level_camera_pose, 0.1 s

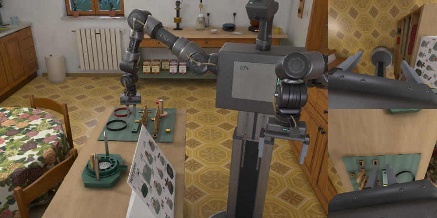R -191 755 1546, 0 100 0, -99 0 -10, 22. L 358 553 823, 0 100 0, -94 0 33, 110. Base. Camera 932, -1 42 91, 100 2 0
R452689637500600500401500490022 L590638456500600500406500533110 B500500500

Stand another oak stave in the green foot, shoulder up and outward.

R458691649500600500400500500022 L589638456
